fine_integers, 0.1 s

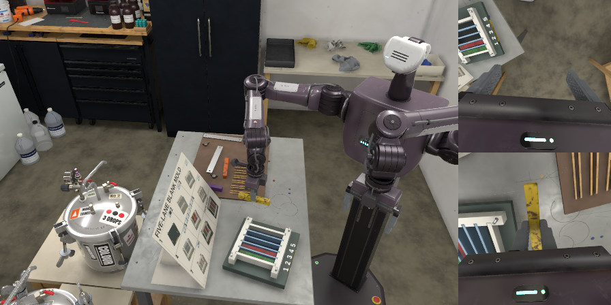R 407 -331 112, 0 0 -100, -93 -36 0, 18. L 512 122 404, 0 0 -100, 0 100 0, 110. Base. Camera 1259 277 1162, -59 -51 -62, -65 76 -1
40689,-33061,11239,25888,-17744,-42,1789,51197,12210,40433,-13,-31413,-32,11000,0,0,0

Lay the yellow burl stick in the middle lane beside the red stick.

45852,-27699,11519,25885,-17875,1,0,51172,12269,40339,-2,-31411,-12,11000,-11,-11,3
